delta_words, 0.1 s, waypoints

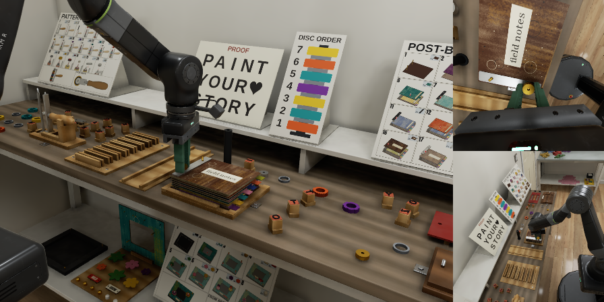R -96 393 893, 0 100 0, -27 0 -96, 23. Base. Camera 462, 1 37 93, 100 -2 0

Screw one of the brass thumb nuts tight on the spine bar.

R right 0 cw 29 close 23 B500500500
